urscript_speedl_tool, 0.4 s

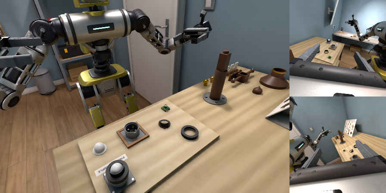R -288 94 379, 94 7 33, 32 12 -94, 110. L 187 171 729, -64 7 -77, -76 8 64, 110. Base. Camera 1244, -3 55 83, 100 5 0

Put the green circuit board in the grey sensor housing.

speedl(in_tool([0.000, -0.001, -0.002, 0.00, 0.00, 0.00]), a=5) # right
rq_move(0) # right
speedl(in_tool([0.000, -0.001, 0.001, 0.00, 0.00, 0.00]), a=5) # left
rq_move(0) # left
set_base([0.048, 0.003, 0.058])
